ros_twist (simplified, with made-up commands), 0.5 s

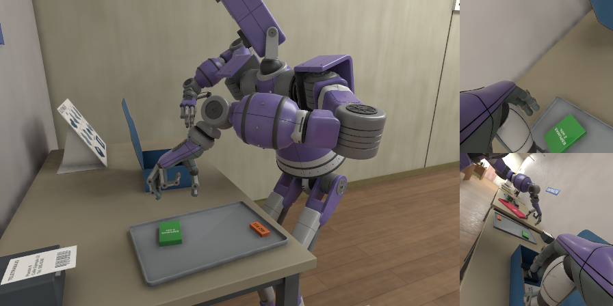R 197 -382 973, 22 26 -94, 60 72 35, 34, tips 15 22 124, 23 71 125, 6 71 125, -10 40 66. L 529 127 929, 3 0 -100, -86 51 -3, 71, tips 15 -4 125, 24 -90 126, 7 -89 126, -10 -40 66. Base. Camera 832 754 1230, -57 -77 -29, -80 60 -1

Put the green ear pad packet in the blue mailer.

right_twist: {linear: {x: 0.000, y: 0.000, z: 0.000}, angular: {x: 0.00, y: 0.00, z: 0.00}}
right_gripper: {position: 0.034}
right_thumb: {thumb_x: 0.000, thumb_y: 0.000, thumb_z: 0.000}
right_index: {index_x: 0.000, index_y: 0.000, index_z: 0.000}
right_middle: {middle_x: 0.000, middle_y: 0.000, middle_z: 0.000}
right_ring: {ring_x: 0.000, ring_y: 0.000, ring_z: 0.000}
left_twist: {linear: {x: 0.005, y: 0.020, z: -0.001}, angular: {x: -0.02, y: 0.02, z: 0.15}}
left_gripper: {position: 0.071}
left_thumb: {thumb_x: 0.000, thumb_y: 0.000, thumb_z: 0.000}
left_index: {index_x: 0.000, index_y: 0.000, index_z: 0.000}
left_middle: {middle_x: 0.000, middle_y: 0.000, middle_z: 0.000}
left_ring: {ring_x: 0.000, ring_y: 0.000, ring_z: 0.000}
cmd_vel: {linear: {x: 0.000, y: 0.000}, angular: {z: 0.000}}
